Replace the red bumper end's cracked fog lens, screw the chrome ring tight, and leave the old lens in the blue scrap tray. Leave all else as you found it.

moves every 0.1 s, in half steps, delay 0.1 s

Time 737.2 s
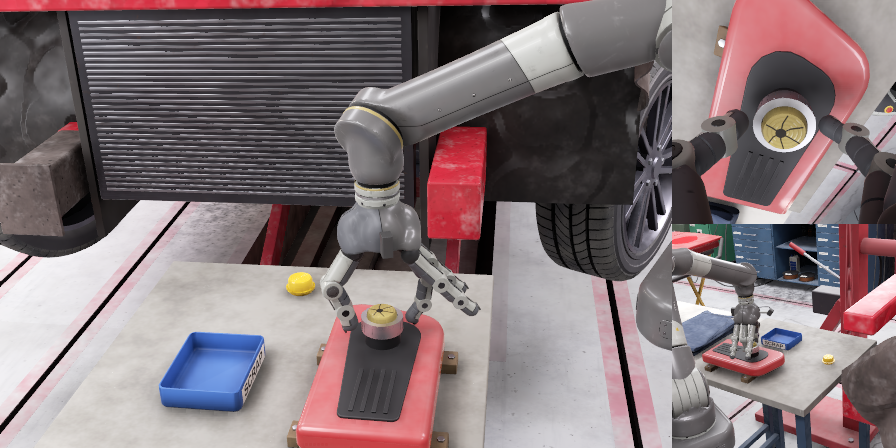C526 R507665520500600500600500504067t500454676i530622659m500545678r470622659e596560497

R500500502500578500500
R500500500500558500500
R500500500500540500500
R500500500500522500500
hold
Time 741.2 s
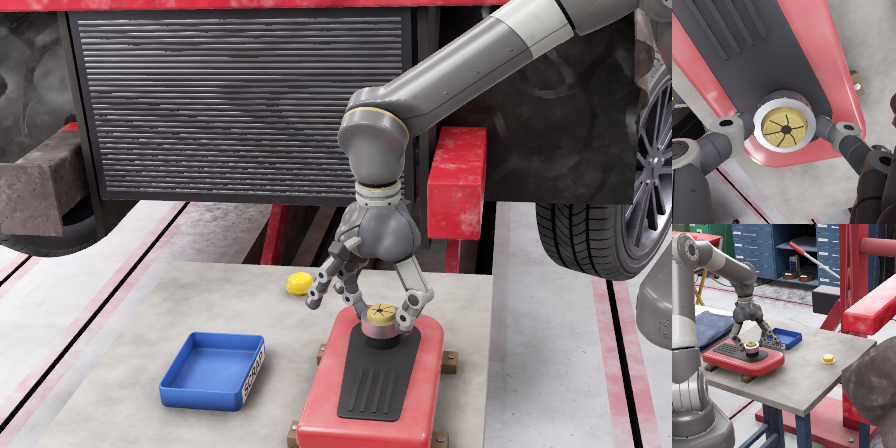C526 R507664520500600500418500558051t500462675i530604672m500537678r470602674e595550521

R500498500498402500500
R500498500500402500500i500495502e497498515
R500498500500400500500
R500498500500400500500
R500498500500400500500
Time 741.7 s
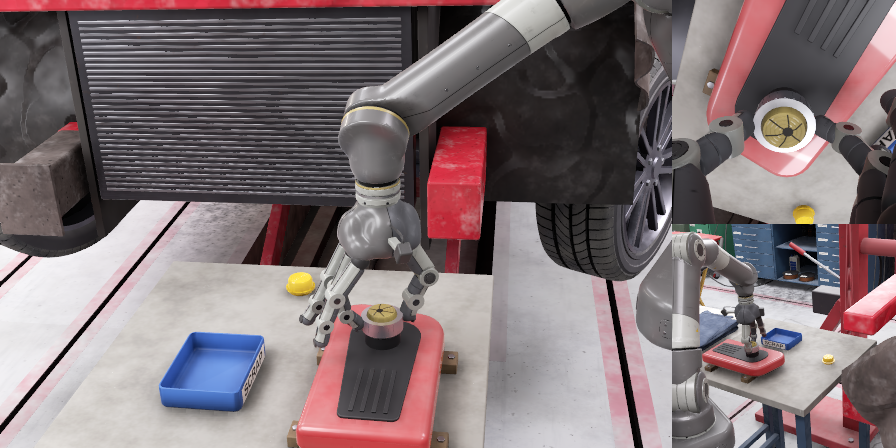C526 R507664520500600500406500466051t500462675i530596675m500537678r470602674e595549527

R500498500500400500500
R500498500500400500500
R500498500500402500500
R500498500500400500500
R500498500500400500500e496502511
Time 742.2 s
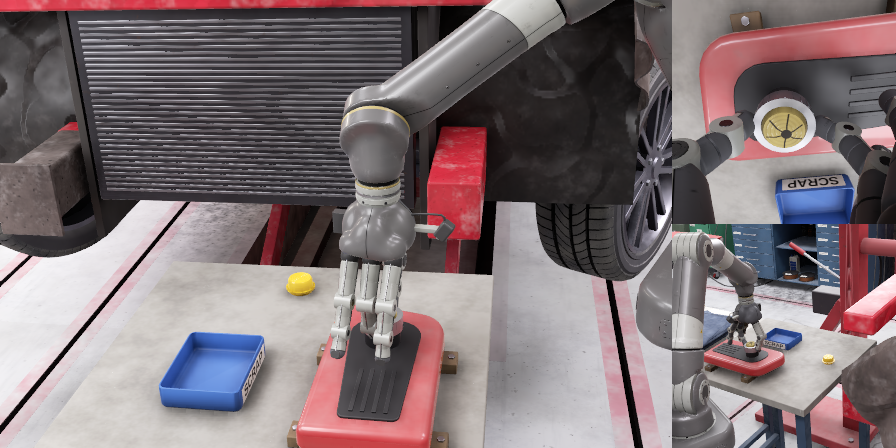C526 R507664520500600500474500403051t500462675i530595676m500537678r470602674e594549533

R500498500500400500500
R500498500500402500500
R500498500500400500500
R500498500500408500500
R500496500500428500500
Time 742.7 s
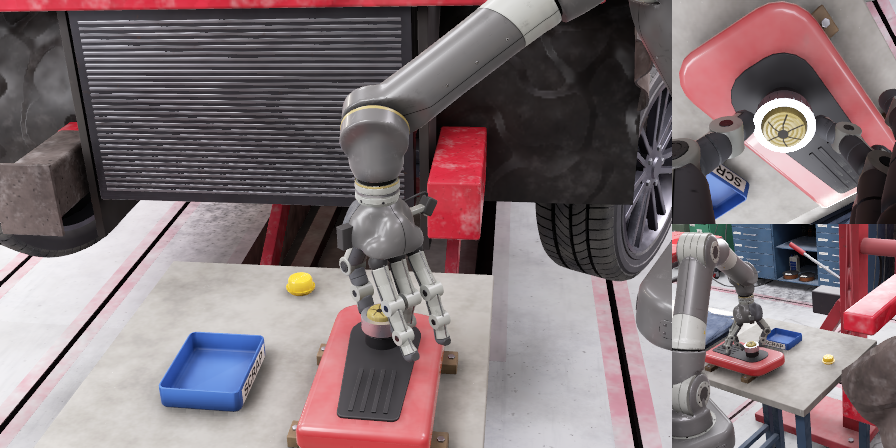C526 R507664520500600500565500424051t500462675i530595676m500537678r470602674e593549538

R500494500500446500500
R500496500500462500500
R502498500500476500500
hold
R500500500500498500500
